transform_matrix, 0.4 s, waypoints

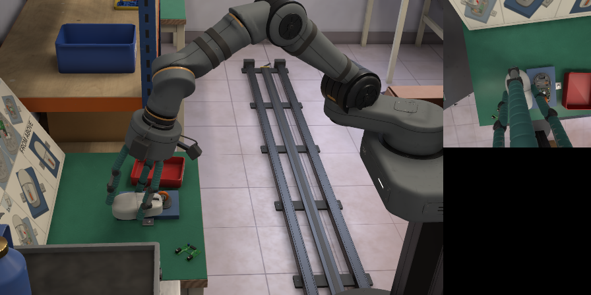R 694 123 76, 31 3 -95, 58 -80 16, 66. Camera 610 1131 851, -9 -84 -54, -100 8 4
matrix: 0.753 0.580 0.310 0.694 0.601 -0.799 0.033 0.123 0.267 0.162 -0.950 0.076; gripper: 0.066

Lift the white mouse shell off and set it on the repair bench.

matrix: 0.722 0.618 0.312 0.705 0.635 -0.771 0.058 0.159 0.276 0.156 -0.948 0.044; gripper: 0.057
